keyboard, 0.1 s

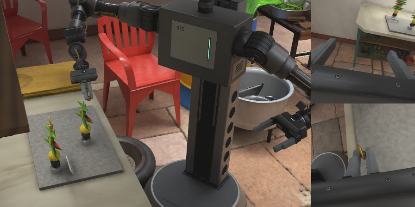R -269 950 1625, 27 69 -66, -92 0 -38, 13. L 389 844 1186, -89 30 -35, -36 5 93, 110. Camera 1040, 1 52 86, 100 -2 0

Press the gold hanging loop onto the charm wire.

R> d1 r16 s16 e1 x13
